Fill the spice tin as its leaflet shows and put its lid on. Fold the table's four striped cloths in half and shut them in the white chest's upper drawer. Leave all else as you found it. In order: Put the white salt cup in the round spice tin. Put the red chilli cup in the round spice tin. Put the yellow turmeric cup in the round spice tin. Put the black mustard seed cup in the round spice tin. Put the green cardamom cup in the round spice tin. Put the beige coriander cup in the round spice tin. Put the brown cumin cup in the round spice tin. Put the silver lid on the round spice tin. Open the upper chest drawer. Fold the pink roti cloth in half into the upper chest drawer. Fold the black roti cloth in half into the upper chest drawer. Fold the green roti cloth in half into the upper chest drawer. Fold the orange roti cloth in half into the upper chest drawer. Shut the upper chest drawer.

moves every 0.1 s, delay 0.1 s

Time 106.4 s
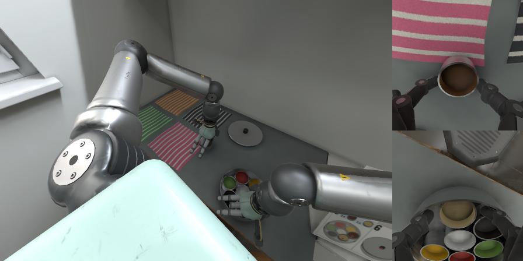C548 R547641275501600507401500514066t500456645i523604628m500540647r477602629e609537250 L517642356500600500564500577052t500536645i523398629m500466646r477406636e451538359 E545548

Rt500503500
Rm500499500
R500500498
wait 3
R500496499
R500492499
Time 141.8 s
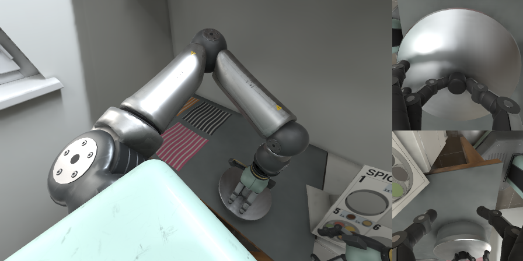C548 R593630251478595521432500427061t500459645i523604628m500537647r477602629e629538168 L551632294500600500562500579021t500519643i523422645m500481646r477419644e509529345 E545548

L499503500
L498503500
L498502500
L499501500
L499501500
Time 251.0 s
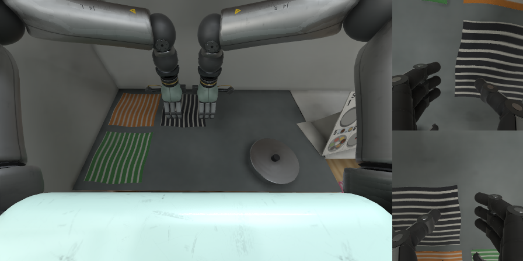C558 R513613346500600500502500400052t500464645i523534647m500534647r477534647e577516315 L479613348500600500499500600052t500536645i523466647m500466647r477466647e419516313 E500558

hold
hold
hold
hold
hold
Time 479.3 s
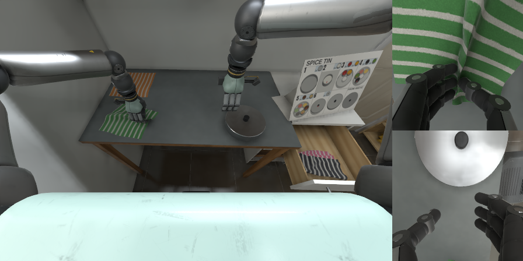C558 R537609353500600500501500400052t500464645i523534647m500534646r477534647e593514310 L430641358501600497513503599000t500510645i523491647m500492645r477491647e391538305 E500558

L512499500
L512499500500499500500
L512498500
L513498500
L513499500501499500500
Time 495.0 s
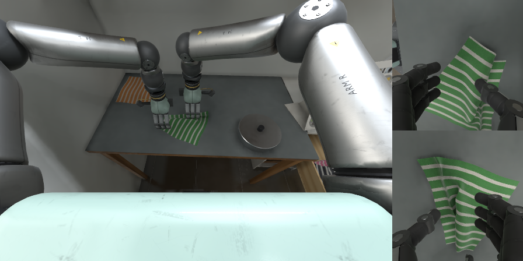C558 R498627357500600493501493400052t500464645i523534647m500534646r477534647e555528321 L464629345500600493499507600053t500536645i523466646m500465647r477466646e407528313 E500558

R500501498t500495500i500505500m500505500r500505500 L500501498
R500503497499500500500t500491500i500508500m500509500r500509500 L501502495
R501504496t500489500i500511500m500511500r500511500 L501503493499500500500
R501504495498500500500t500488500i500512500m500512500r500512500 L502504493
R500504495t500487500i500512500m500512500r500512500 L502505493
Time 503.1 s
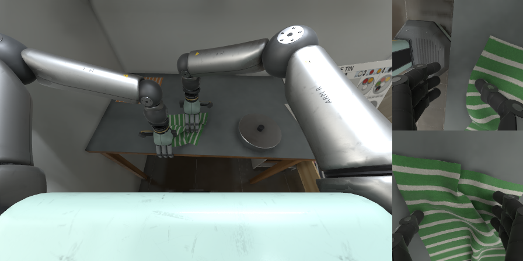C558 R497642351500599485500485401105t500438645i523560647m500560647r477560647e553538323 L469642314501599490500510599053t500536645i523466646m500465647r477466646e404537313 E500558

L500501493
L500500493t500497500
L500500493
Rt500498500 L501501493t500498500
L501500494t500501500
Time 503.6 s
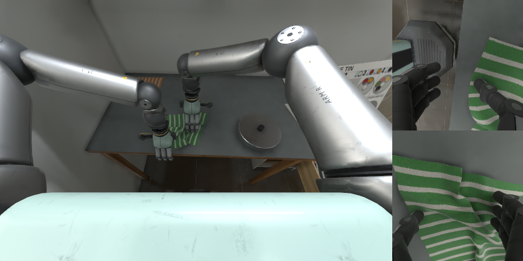C558 R497642351500599485500485401105t500437645i523560647m500560647r477560647e553538323 L469642311501599490500510599051t500534645i523466646m500465647r477466646e404537313 E500558

L501500493
L500500493t500501500
L500500494
L500500494
L501500494
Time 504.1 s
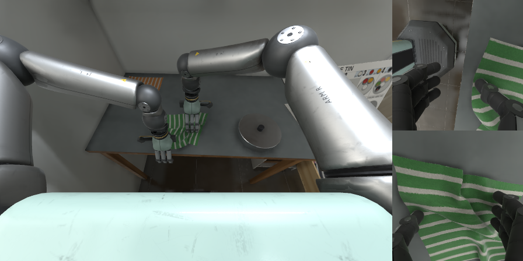C558 R497642351500599485500485401105t500437645i523560647m500560647r477560647e553538323 L469642308501599490500510599054t500536645i523466646m500465647r477466646e404538313 E500558

L501500495
L501500496
hold
hold
hold
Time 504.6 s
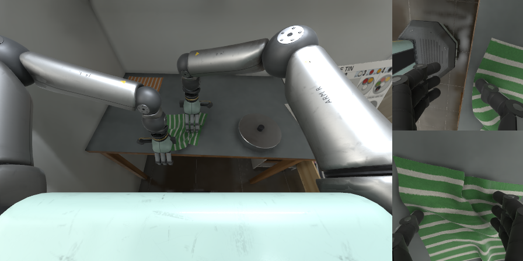C558 R497642351500599485500485401105t500437645i523560647m500560647r477560647e553538323 L469642307501599490500510599054t500537645i523466646m500465647r477466646e404538313 E500558

R501498499t500503501i500498500m500497500r500497500
R501495499t500507500i500494500m500494500r500494500
R501490499t500511500i500491500m500490500r500491500 Lt500499501
R500484499t500511500i500489500m500489500r500489500
R500481498i500489500m500488500r500489500
R501482497t500506500i500489500m500489500r500489500 Lt500499500
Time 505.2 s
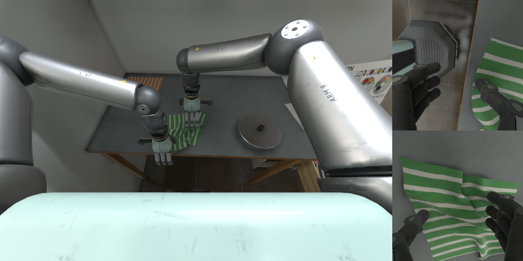C558 R497635351500599484500484401080t500449645i523547647m500546647r477547647e553535322 L469642307501599490500510599054t500536645i523466646m500465647r477466646e404538313 E500558

R502487491t500505500i500489500m500488500r500488500
R502492485t500507500i500489500m500490500r500489500
R503496478501500500500t500508500i500495500m500495500r500495500
R504498474t500509500i500495500m500496500r500496500
R504499472501500500500t500509500e514497500 Lt500499500
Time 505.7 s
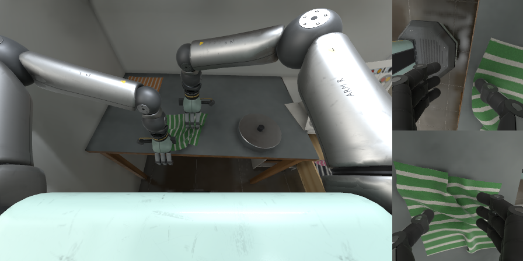C558 R498632342500599485500485401062t500456645i523537647m500536647r477536647e560532322 L469642307501599490500510599053t500536645i523466646m500465647r477466646e404538313 E500558

R504500472501500500500t500502500m500497500r500497500e512498500
R504500473t500513498i500491499m500492499r500491499e512499500
R504500473501500500500t500502500i500499500m500499500r500499500e511501500
R504500474t500505499i500499499m500499499r500499499e510502500
R503501473t500499500i500504500m500504500r500504500e508502500
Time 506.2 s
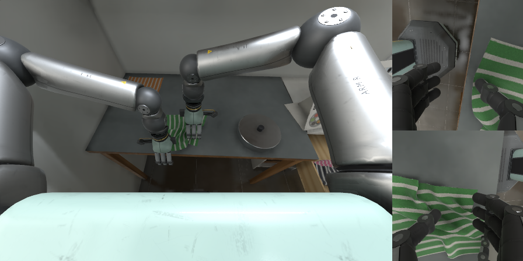C558 R500633328500599488500488401049t500465645i523532647m500532646r477532646e566532322 L469643307501599490500510599053t500536645i523466646m500465647r477466646e404538313 E500558

R502503478500500500500e504502500 Lt500499499
R502506484i500502500
R501508488
R501509490 Lt500498500
R500510491
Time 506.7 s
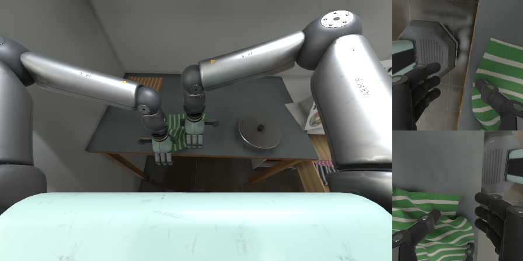C558 R501636320500599488500488401052t500465645i523534646m500534646r477534646e567534322 L469643307501599490500510599053t500536644i523466646m500465647r477466646e404538313 E500558

R500509492
R500506493
R501503496
R501501498 Lt500499500
R501500499
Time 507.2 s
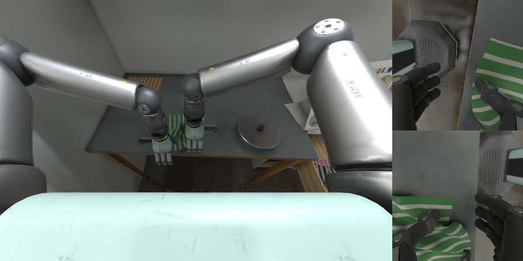C558 R501640317500599488500488401052t500465645i523535646m500534646r477534646e567536323 L469643307501599490500510599053t500536645i523466646m500465647r477466646e404538313 E500558

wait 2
R500501498
R499502498
R499504498
R499506498
R498507498
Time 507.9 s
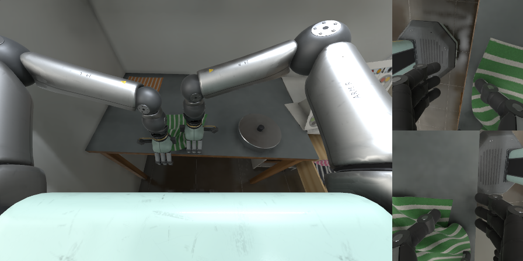C558 R500641317500599487500487401052t500465645i523535646m500534646r477534646e566537323 L469643307501599490500510599053t500536645i523466646m500465647r477466646e404538313 E500558

R498507498 Lt500499501
R499505498
R499503498
hold
Rt500499501
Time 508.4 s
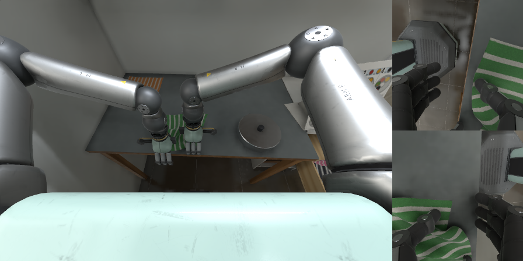C558 R499644316500599488500488401052t500465644i523535646m500534646r477534646e565539323 L469642307500599490500510599053t500536645i523466646m500465647r477466646e404538313 E500558

L500501499t500499500
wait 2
R501502498 Lt500500499
R502502497
R503502496t500499501
R505502495t500499501
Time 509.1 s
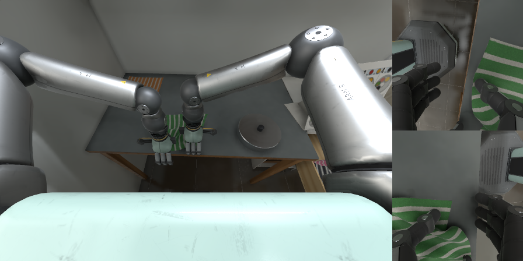C558 R499643316500599489500489401053t500464645i523535646m500534646r477534646e565539323 L469643307501599490500510599053t500536645i523466646m500465647r477466646e404538313 E500558

R506503495
R507503495
R508503494 L500500499500500501500
R508503494t500502500
R508503494t500503500 L501500499
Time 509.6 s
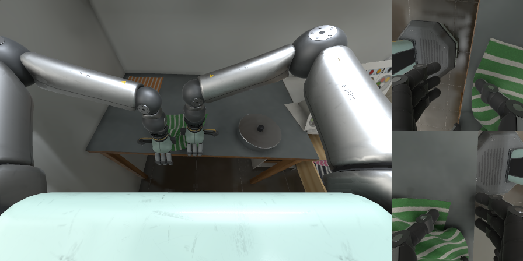C558 R501643315500599489501489401055t500461646i523535646m500534646r477534646e568539323 L469643307500599490500510599053t500536644i523466646m500465647r477466646e404538313 E500558

R508503494 Lt500499501
R507503495t500504499
R507503495
R507502494t500505499
R507502494
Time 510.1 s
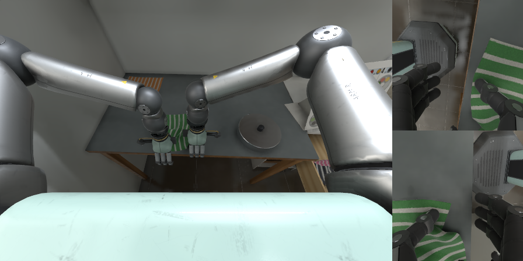C558 R503643313500599489501489401054t500463645i523535646m500534646r477534646e570539323 L469643307500600490500510600053t500536645i523466646m500465647r477466646e404538313 E500558

R507502495t500504500
R506502495
R506501495 Lt500501500
R507501494
R506502495
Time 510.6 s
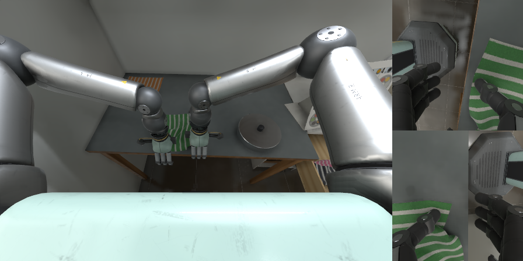C558 R506643311500599489500489401052t500465645i523535646m500534646r477534646e572539323 L469643307500600490500510600053t500536645i523466646m500465647r477466646e404538313 E500558

R506502495 L503500499
R507501495
R507501495t500502501 L504500499
R507502495t500501501 L504500499
R507502495 L504500499
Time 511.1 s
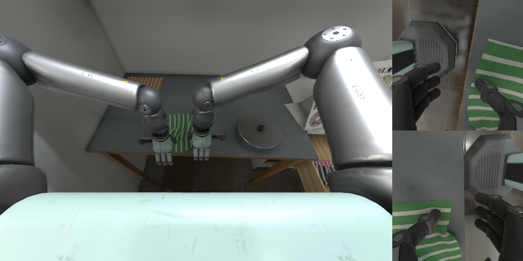C558 R508643310500599489500489401052t500465645i523535646m500534646r477534646e574539322 L470643307500599490500510599053t500536645i523466646m500465647r477466646e405538314 E500558

R507502495 L504500499
R507502495t500501500 L504500499
R507502495 L504500499
R507502495 L505501499
R507502495t500501500e505499500 L505501499
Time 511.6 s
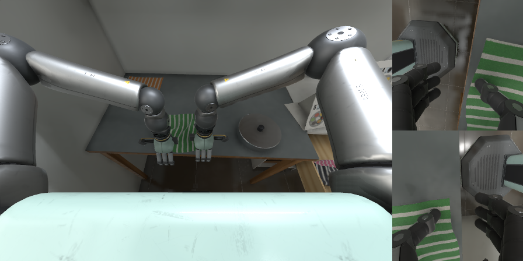C558 R510643308500599489501489401052t500464645i523535646m500534646r477534646e576539322 L471643307500599490499510599053t500536645i523466646m500465647r477466646e407538315 E500558

R507502495e505499500 L504500499
R507502495e503500499 L504500499
R507502495 L504500499
R508502495t500501500 L504500499
R508502495 L504500499
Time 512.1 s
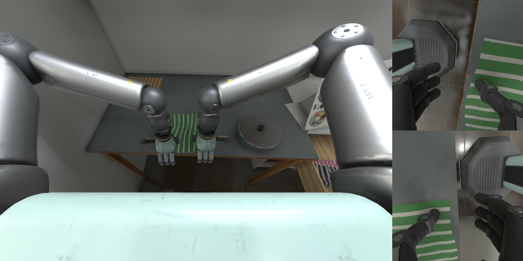C558 R512643307500599489501489401053t500464645i523535646m500534646r477534646e578537321 L473642307500600490500510600053t500536645i523466646m500465647r477466646e408538315 E500558

R507502496
R506502496 L502500499
hold
hold
hold
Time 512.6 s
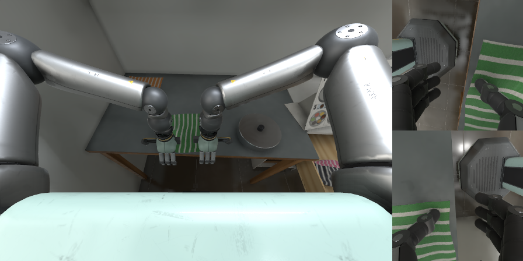C558 R514643306500599489501489401053t500463645i523535646m500534646r477534646e579537321 L473642307500599490500510599053t500536645i523466646m500465647r477466646e408538315 E500558

R504501498t500498499i500503500m500503500r500503500 L501499499t500504499i500496500m500497500r500496500
R504499498 L501497499t500505499
R503494499t500497499r500503500 L500493499i500497500r500497500e500493499
R501487500t500498500 L500489500t500502500
R499484502 L500487502t500500501
R498485505501500500500 L500487507
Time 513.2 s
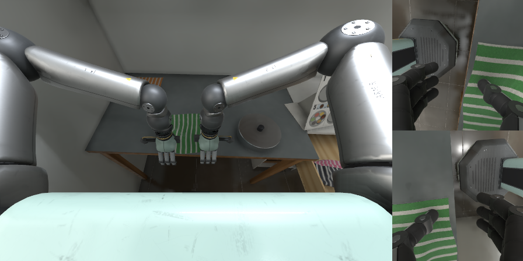C558 R514639306500599488500488401059t500461644i523537646m500537646r477537646e580535321 L473638307500599490500510599060t500540644i523463646m500463647r477463646e408535315 E500558

R496489514502500500500 L500489516501500500500
R495493522502500500500 L499492523502500500500
R494494527502500500500 L499494528502500500500
R493495528503500500500 L499495530502500500500
R492495528503500500500 L499495530503500500500
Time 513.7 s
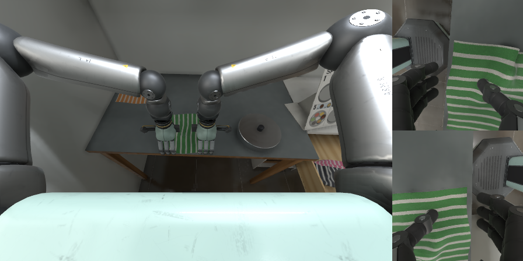C558 R511635318500600492500492400059t500461644i523537646m500537646r477537646e578532320 L473634320500600492500508600060t500540645i523463646m500463647r477463646e407532314 E500558

R493495527503500500500 L499495529503500500500e504494501
R493494527503500500500 L499495529503500500500
R493495528503500500500 L499495530
R494496526503500500500 L499495528502500500500
R495496522503500500500 L499495524502500500500
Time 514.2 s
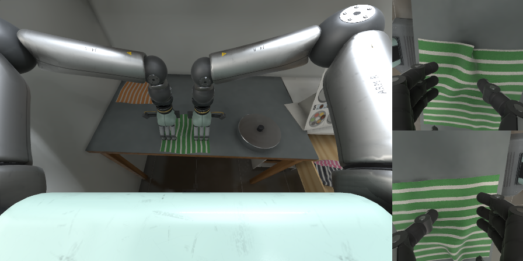C558 R507633334500600496500496400059t500461644i523537646m500537646r477537646e572530321 L472632336500600496500504600060t500540645i523463646m500463647r477463646e409530314 E500558

R497496514 L499497515502500500500
R499498507 L500498507
R500499502 L501499502
hold
hold
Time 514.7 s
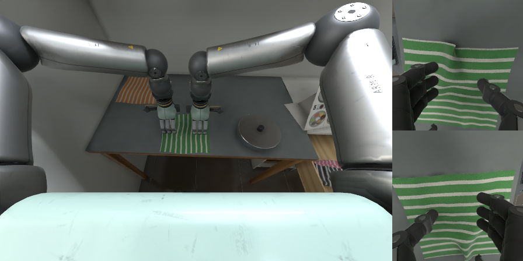C558 R506632338500600498500498400059t500461644i523537646m500537646r477537646e571530321 L471631341500600498500502600060t500540645i523463646m500463647r477463646e410530314 E500558

L500499499
hold
hold
R500499499 L500499499
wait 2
R500501499 L500501499
R500504499 L500503499
R501509499e498504501 L500509498
R501513500e497505501 L501513498
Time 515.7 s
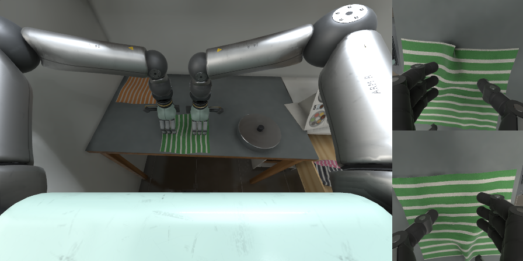C558 R506635338500600498500498400059t500461644i523537646m500537646r477537646e570531321 L471634341500600498500502600060t500540645i523463646m500463647r477463646e410531315 E500558

R501515500 L502516498
R501516499 L502516498
R501514499 L501513498
R501512499 L501511498e505505503
R501508499 L500508499
